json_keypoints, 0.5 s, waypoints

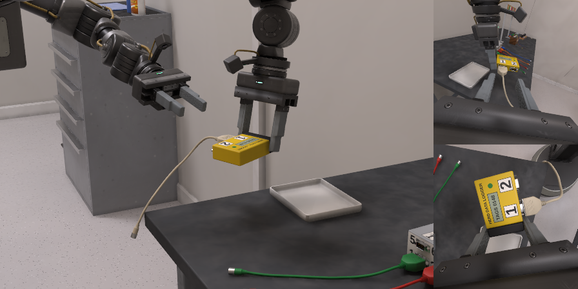R 468 -453 139, -24 -8 -97, -31 95 0, 65. L 400 -317 184, 18 -95 -27, -98 -19 1, 43. Camera -165 -1436 517, 46 83 -31, 87 -49 -2
{"right": {"points": [497.2, -443.9, 255.6, 481.7, -493.6, 139.5, 455.3, -413.3, 139.4]}, "left": {"points": [378.4, -203.5, 216.3, 368.4, -323.0, 184.6, 430.7, -311.3, 184.1]}}

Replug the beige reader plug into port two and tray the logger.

{"right": {"points": [477.3, -419.8, 256.2, 452.7, -461.2, 140.2, 438.7, -387.9, 141.0]}, "left": {"points": [376.1, -223.2, 207.0, 366.6, -342.9, 175.7, 428.9, -331.0, 175.2]}}
